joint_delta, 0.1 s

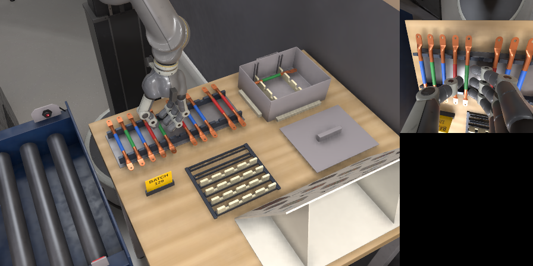R joints 37 45 34 123 -77 41 -50, 493 -93 896, 0 -15 -99, 3 99 -15, 12, tips 0 -19 176, 30 16 178, 0 16 178, -30 17 178. Torso joints 863. Base. Camera 1222 -352 1714, -58 30 -75, 47 88 -1

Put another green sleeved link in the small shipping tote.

R492511488498485490513501t500500500i500500500m500500500r500500500 B500500500
